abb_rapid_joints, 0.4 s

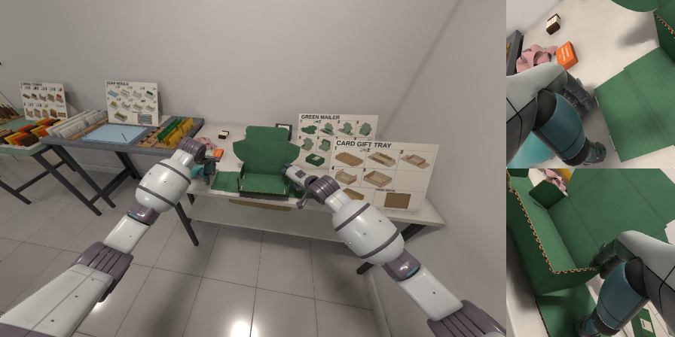R joints 49 35 -37 103 18 -42 6, 805 -149 820, 50 -6 -86, 72 57 38, 84, tips 17 12 153, 32 119 154, 3 113 154. L joints 59 28 -25 88 24 -82 21, 821 277 808, -13 6 -99, -99 -2 13, 62, tips 21 -17 153, 30 -99 155, 6 -100 155. Torso joints 466. Base. Head 4 42. Camera 204 6 1433, 74 5 -67, 7 -100 0
T_ROB_R: MoveAbsJ [49.5,35.2,-36.7,102.7,18.3,-42.2,5.7], vmax, fine, tool0;
T_ROB_R: g_MoveTo 83.9;
T_ROB_R: Set_thumb [17.3,11.7,153.1];
T_ROB_R: Set_index [31.5,119.1,154.3];
T_ROB_R: Set_middle [3.0,112.9,154.3];
T_ROB_L: MoveAbsJ [58.5,28.0,-25.1,87.9,24.3,-81.9,20.6], vmax, fine, tool0;
T_ROB_L: g_MoveTo 61.7;
T_ROB_L: Set_thumb [21.1,-17.2,153.5];
T_ROB_L: Set_index [29.6,-98.8,155.0];
T_ROB_L: Set_middle [5.5,-99.7,154.7];
Set_torso [465.7];
Set_base [0.0,0.0,0.0];
Set_head [3.9,41.9];

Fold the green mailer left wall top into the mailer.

T_ROB_R: MoveAbsJ [49.6,35.1,-37.4,101.3,18.9,-41.1,5.0], vmax, fine, tool0;
T_ROB_R: g_MoveTo 91.6;
T_ROB_R: Set_thumb [21.4,2.6,153.2];
T_ROB_R: Set_index [30.2,114.7,155.1];
T_ROB_R: Set_middle [6.1,113.8,154.7];
T_ROB_L: MoveAbsJ [58.8,27.8,-25.2,87.2,24.2,-81.7,20.4], vmax, fine, tool0;
T_ROB_L: g_MoveTo 62.0;
T_ROB_L: Set_thumb [21.2,-16.9,153.5];
T_ROB_L: Set_index [29.8,-99.2,155.2];
T_ROB_L: Set_middle [5.6,-98.9,155.1];
Set_torso [464.9];
